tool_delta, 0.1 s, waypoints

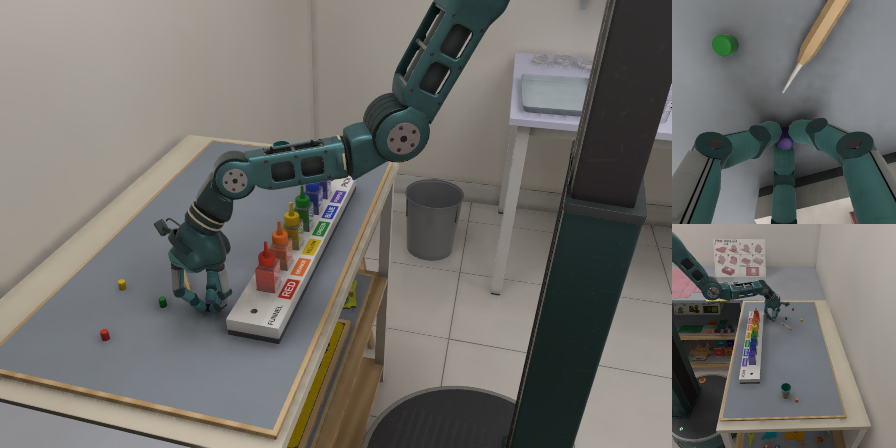R -225 678 818, 0 100 0, 91 0 41, 10, tips 0 -12 154, 12 7 154, -12 7 153. Base. Camera 706, 0 54 84, 100 1 0

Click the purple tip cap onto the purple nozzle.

R500500498500500500490t500506496i492496495m507496495 B500500500
